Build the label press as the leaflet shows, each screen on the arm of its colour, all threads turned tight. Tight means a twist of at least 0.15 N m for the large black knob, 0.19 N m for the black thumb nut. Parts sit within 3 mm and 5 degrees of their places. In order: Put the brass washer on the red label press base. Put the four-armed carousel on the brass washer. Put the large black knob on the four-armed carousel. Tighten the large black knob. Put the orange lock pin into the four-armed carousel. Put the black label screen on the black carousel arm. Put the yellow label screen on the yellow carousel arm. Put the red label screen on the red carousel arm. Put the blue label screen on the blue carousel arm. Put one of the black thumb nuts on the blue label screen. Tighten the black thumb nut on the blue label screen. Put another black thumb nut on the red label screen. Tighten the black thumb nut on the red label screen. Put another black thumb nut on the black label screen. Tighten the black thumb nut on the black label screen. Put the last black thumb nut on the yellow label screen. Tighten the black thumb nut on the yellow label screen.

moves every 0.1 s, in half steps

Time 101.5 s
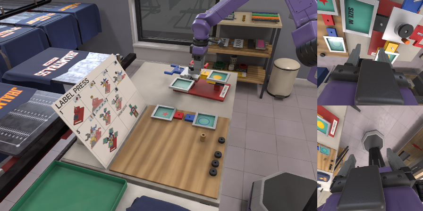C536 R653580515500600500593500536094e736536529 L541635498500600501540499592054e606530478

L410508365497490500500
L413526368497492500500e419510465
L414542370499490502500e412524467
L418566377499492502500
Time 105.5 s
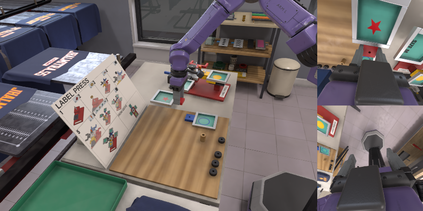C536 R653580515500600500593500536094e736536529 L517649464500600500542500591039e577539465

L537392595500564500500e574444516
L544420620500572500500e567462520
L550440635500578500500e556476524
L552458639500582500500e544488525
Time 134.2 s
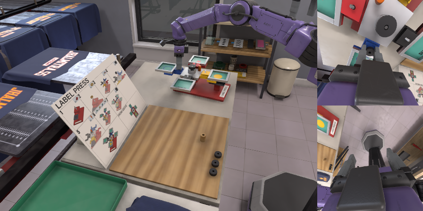C536 R654580515500600500593500536094e736536529 L522648536500600500482500402024e579565482

L497500500500474500510
L497500500500414500500
L497500500500378500500e512506510
L502500501500358500500
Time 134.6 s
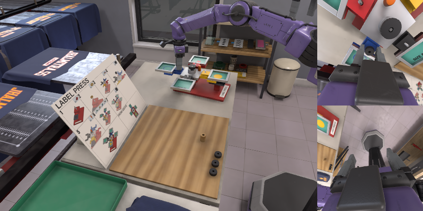C536 R653580515500600500593500536094e736536529 L521648536500600500515500401034e579565482

L502498501500352500500
L503498500500352500500
L500498500500352500500
L500498500500352500500
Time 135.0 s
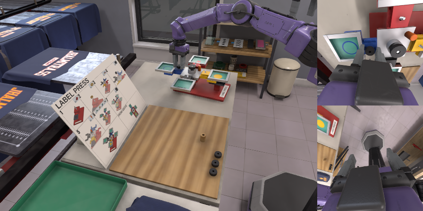C536 R654580515500600500593500536094e736536529 L521648536500600500585500448034e581565484

L500498500500352500500
L500498500500352500500e514506512
L500498500500352500500
L500498500500350500500
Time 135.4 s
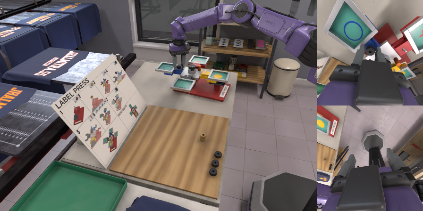C536 R653580515500600500593500536094e736536529 L521648536500600500595500533034e583566485

L500498500500350500500
L501500498500350500500
L501500498500352500500
L500500500500352500500
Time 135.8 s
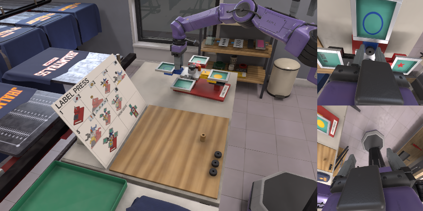C536 R653580515500600500593500536094e736536529 L521648536500600500534500594034e584567486

L500500500500352500500e508510507
L502500501501352498500
L502500501501352498500
L500498500500352500500
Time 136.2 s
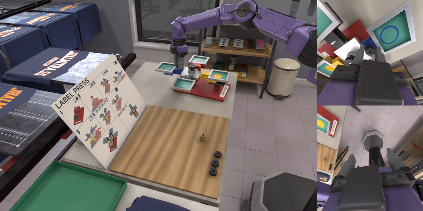C536 R653580515500600500593500536094e736536529 L521648536500600500450500586034e585568487

L500498500500354500500
L500498500500372500500
L500500500500398500500
L500500500500438500500e502506504
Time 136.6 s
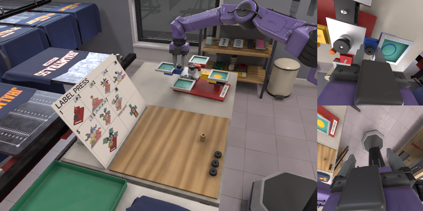C536 R653580515500600500593500536094e736536529 L521647536500600500403500526034e585568487

hold
hold
hold
hold
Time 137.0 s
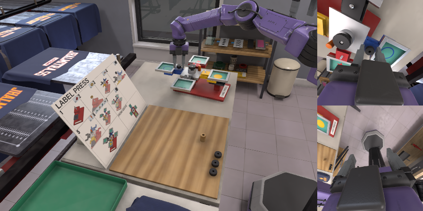C536 R653580515500600500593500536094e736536529 L521647536500600500401500513034e586569488

L500500500500528500466
L500500500500558500500
L500500500500596500500
L500500500500624500500e498498499
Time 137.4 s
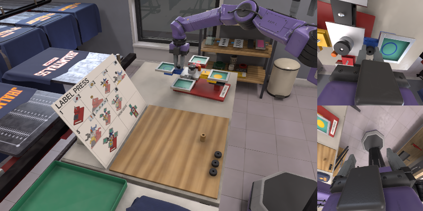C536 R654580515500600500593500536094e736536529 L521647536500600500412500548024e585569488

L500500500500640500500
L498500499500648500500
L498500499500648500500
L498500499500648500500
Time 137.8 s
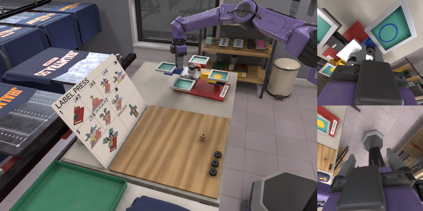C536 R654580515500600500593500536094e736536529 L522647536500600500480500598024e585568487

L498500499500648500500e495496496
L500500500500648500500
L500500500500650500500
L500500500500650500500
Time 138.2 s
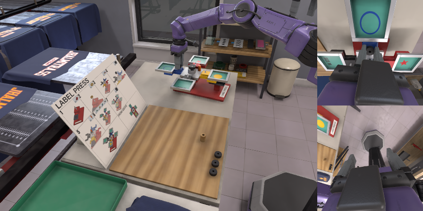C536 R654580515500600500593500536094e736536529 L522648536500600500563500578024e584567486

L500500500500650500500
L500500500500648500500e495496496
L500500500500648500500
L500500500500648500500
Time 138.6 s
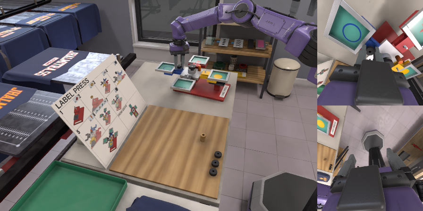C536 R653580515500600500593500536094e736536529 L521648536500600500600500501024e583566485

L500500500500648500500
L500500500500648500500
L500500500500650500500e495496493
L500500500500650500500
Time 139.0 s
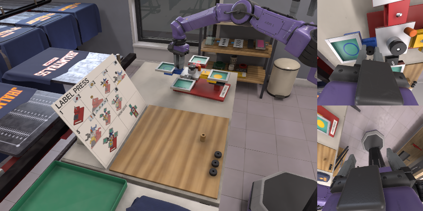C536 R653580515500600500593500536094e736536529 L521648536500600500564500423024e581565484

L500500500500650500500
L500500500500644500500
L500500500500626500500
L498500499500596500500
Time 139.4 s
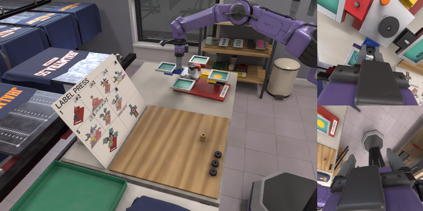C536 R653580515500600500593500536094e736536529 L521648536500600500488500401024e579565482

L498500499500536500500
L500500500500474500510
L500500500500414500500
L500500500500378500500e514504512
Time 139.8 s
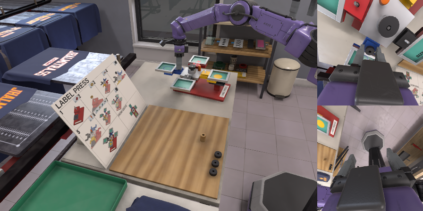C536 R653580515500600500593500536094e736536529 L521648536500600500505500400034e579565482

L500500500500358500500
L501500498500352500500
L500498500500352500500
L503500500500352500500
